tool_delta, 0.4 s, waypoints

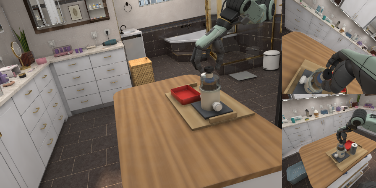R 240 277 815, 0 100 0, -100 0 6, 48, tips 20 23 149, 31 89 149, 8 90 150, -13 48 79. Camera 1271, -7 39 92, 98 18 0

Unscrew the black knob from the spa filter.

R501500500500499571485t500509500i499492501m500490500r500500499
